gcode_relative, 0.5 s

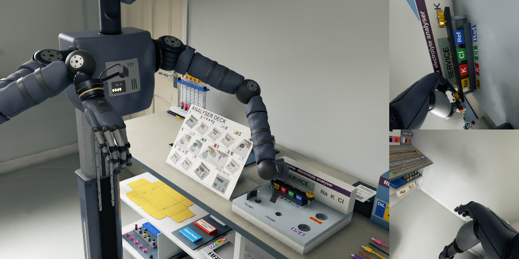R 485 -257 460, 0 0 -100, 100 0 0, 96, tips 15 -12 123, 21 106 124, 4 106 125, -13 107 122, -28 104 102. L 398 491 107, -77 34 -54, -40 -92 0, 8, tips 16 -33 123, 15 -67 125, 7 -45 63, -10 -42 56, -22 -42 52. Base. Camera 1268 -690 894, -69 61 -39, 65 76 3

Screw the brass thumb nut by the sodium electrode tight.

T2 G91 G1 X-0.7 Y-0.7 Z0.7 A0.1 B0.3 C-16.7 S0.0
T2 M100 (index) 0.8 0.2 -1.0
T2 M100 (little) -0.4 -0.1 -1.0
